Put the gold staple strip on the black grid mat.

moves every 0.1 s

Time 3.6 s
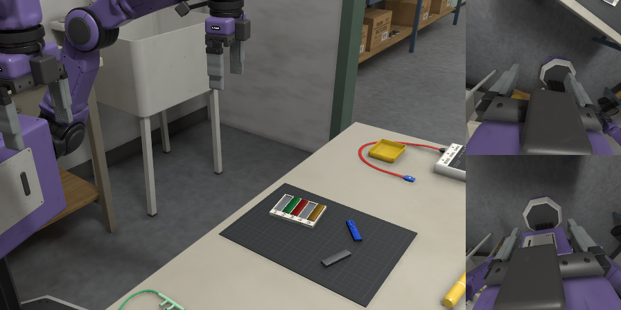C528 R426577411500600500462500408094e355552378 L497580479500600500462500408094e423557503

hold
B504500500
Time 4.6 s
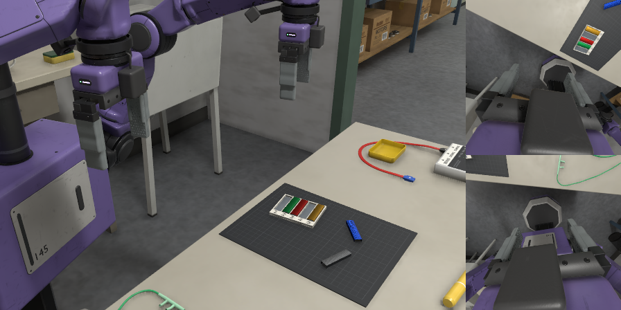C528 R460577397500600500462500408094e389552364 L530580466500600500462500408094e457557489

B550500500
B539500500
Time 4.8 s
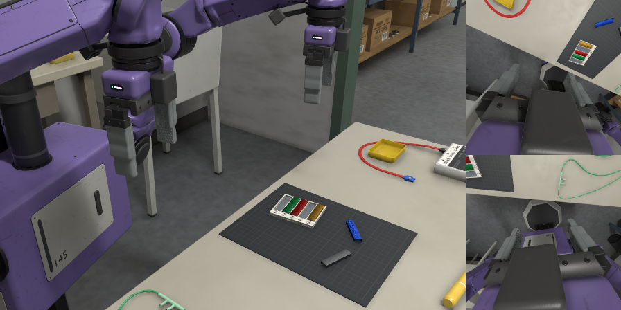C528 R473577391500600500462500408094e399552360 L543580460500600500462500408094e467557485

B527500500
B513500500
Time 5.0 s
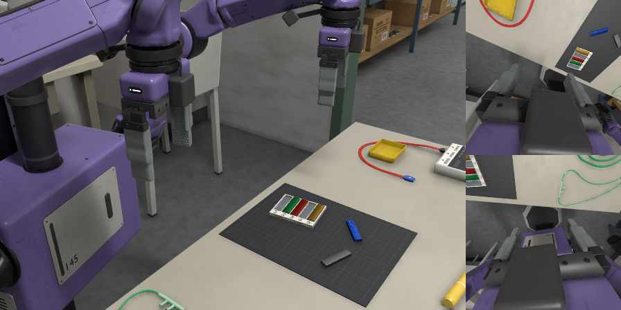C528 R477577390500600500462500408094e405552358 L548580458500600500462500408094e473557483

hold
hold
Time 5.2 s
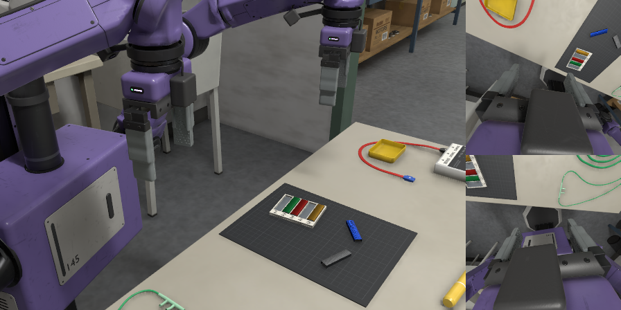C528 R477577390500600500462500408094e406552357 L547580459500600500462500408094e474557482

hold
hold
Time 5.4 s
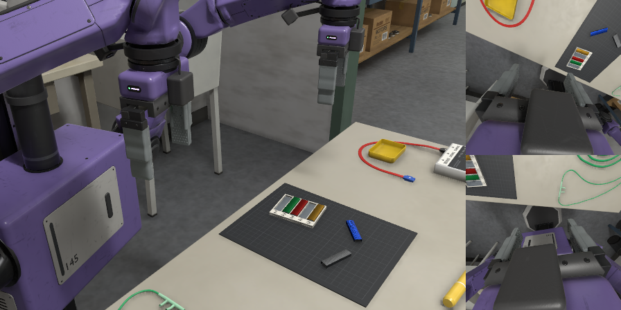C528 R477577390500600500462500408094e406552357 L547580459500600500462500408094e474557482

L499504494500494500460
L496507488500487500460
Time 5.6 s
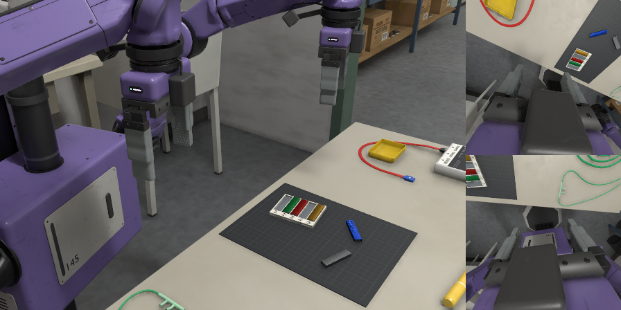C528 R477577390500600500462500408094e406552357 L547580458500600500465500406064e473557482

L494511481500482500460
L493515476500479500462
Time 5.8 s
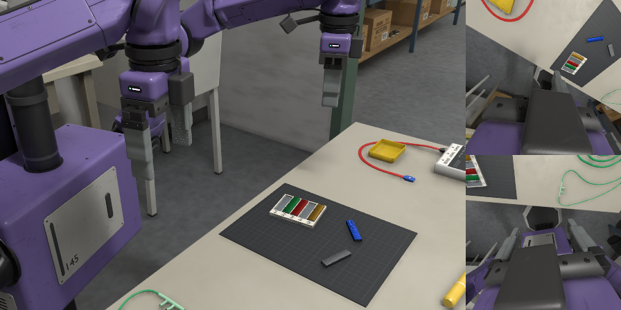C528 R477577390500600500462500408094e406552357 L546582454500600500477500403025e472557480

L493518474500478500500
L492518474500477500500
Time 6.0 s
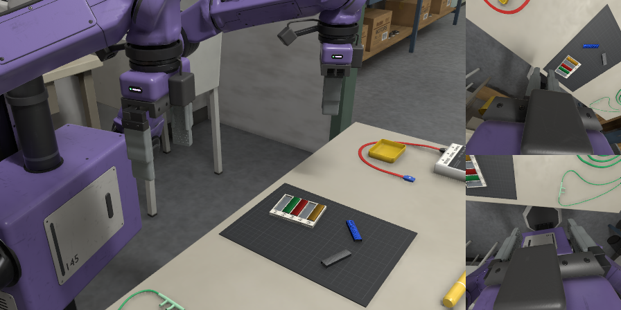C528 R477577390500600500462500408094e406552357 L545586449500600500491500400016e470556477

L492519474500477500500
L492519474500477500500
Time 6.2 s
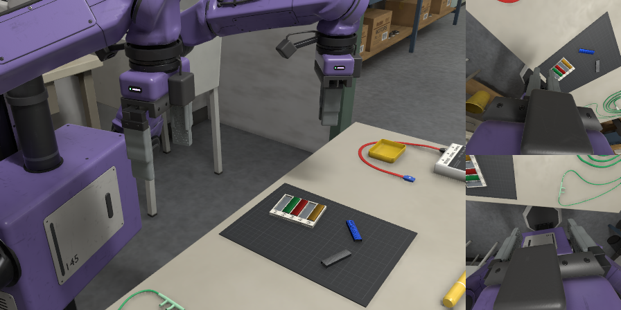C528 R477577390500600500462500408094e406552357 L544588446500600500501500400016e468556474

L493520474500478500500
L493520474499478500500
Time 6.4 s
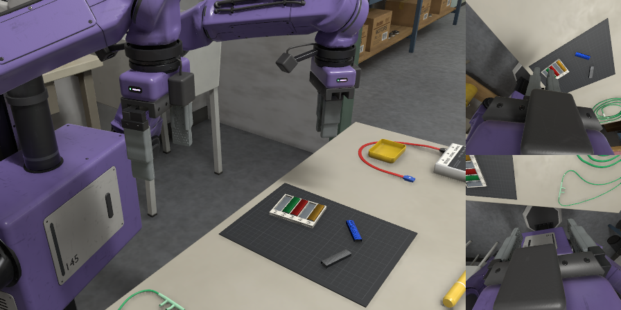C528 R477577390500600500462500408094e406552357 L542592441500600501515501401016e467556471

L493521475499478500500
L493522476499478500500
